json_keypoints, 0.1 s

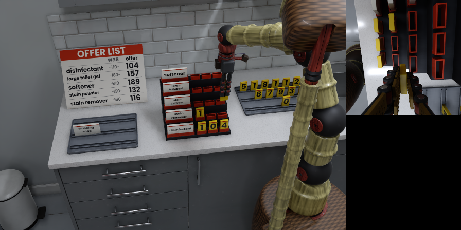R 552 41 198, 1 -1 -100, 94 -35 1, 11. Base. Camera -540 814 1142, 70 -33 -63, -45 -89 -3
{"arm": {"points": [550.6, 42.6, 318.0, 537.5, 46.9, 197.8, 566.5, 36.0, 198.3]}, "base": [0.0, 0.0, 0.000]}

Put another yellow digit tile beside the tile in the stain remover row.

{"arm": {"points": [551.4, 84.8, 302.4, 543.2, 88.5, 182.3, 562.1, 81.4, 182.5]}}
